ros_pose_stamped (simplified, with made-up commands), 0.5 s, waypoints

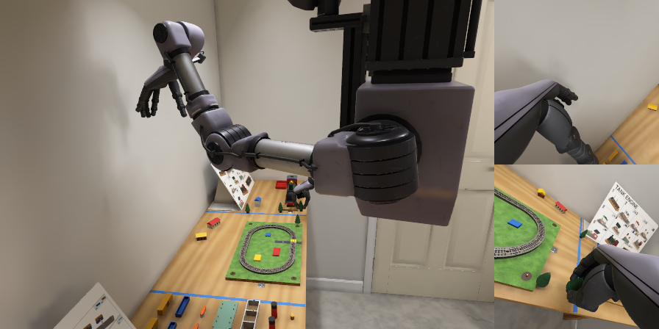R 370 -652 937, 0 -1 -100, 100 -6 0, 16, tips 15 31 124, 22 62 126, 5 62 125, -11 40 59, -27 38 54. L 623 -33 1485, 0 0 -100, -100 0 0, 96, tips 15 12 123, 26 -105 124, 5 -106 125, -16 -106 122, -40 -102 103. Base. Camera 44 719 1606, 38 -87 -30, -92 -39 -5
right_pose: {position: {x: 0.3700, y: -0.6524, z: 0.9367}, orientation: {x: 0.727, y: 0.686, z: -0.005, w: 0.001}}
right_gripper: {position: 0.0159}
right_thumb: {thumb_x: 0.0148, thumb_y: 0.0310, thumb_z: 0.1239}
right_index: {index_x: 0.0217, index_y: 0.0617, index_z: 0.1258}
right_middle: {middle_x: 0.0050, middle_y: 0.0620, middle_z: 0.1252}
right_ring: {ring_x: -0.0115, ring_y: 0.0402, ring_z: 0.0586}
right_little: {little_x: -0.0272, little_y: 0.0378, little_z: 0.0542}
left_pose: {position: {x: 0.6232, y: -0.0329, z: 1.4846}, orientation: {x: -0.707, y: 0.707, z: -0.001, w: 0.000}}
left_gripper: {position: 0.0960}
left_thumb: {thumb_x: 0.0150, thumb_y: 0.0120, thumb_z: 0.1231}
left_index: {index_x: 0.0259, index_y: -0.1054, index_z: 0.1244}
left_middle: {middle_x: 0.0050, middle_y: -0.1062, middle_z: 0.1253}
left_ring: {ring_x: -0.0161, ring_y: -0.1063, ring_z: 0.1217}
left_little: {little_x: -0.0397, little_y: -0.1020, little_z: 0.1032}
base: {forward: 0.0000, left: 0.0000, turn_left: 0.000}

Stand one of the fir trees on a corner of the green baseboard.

right_pose: {position: {x: 0.3642, y: -0.5707, z: 0.9356}, orientation: {x: 0.725, y: 0.688, z: -0.003, w: -0.001}}
right_gripper: {position: 0.0010}
right_thumb: {thumb_x: 0.0157, thumb_y: 0.0362, thumb_z: 0.1226}
right_index: {index_x: 0.0218, index_y: 0.0572, index_z: 0.1247}
right_middle: {middle_x: 0.0050, middle_y: 0.0601, middle_z: 0.1242}
right_ring: {ring_x: -0.0115, ring_y: 0.0416, ring_z: 0.0576}
right_little: {little_x: -0.0274, little_y: 0.0396, little_z: 0.0520}
left_pose: {position: {x: 0.6231, y: -0.0327, z: 1.4845}, orientation: {x: -0.707, y: 0.707, z: -0.001, w: 0.001}}
base: {forward: -0.0002, left: 0.0001, turn_left: 0.000}
